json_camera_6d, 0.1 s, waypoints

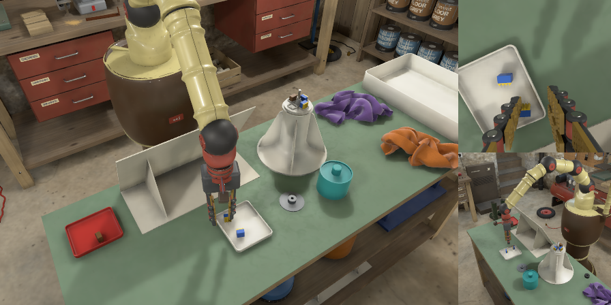R -19 169 948, 1 73 68, -99 11 -10, 35. Camera 1637, -2 -73 -68
{"arm": {"position": [-0.019, 0.169, 0.948], "rotation": [0.154, 0.673, -0.723, -0.988, 0.114, -0.104], "gripper": 0.035}}

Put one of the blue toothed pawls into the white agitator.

{"arm": {"position": [-0.012, 0.163, 0.958], "rotation": [0.125, 0.679, -0.724, -0.992, 0.101, -0.077], "gripper": 0.035}}
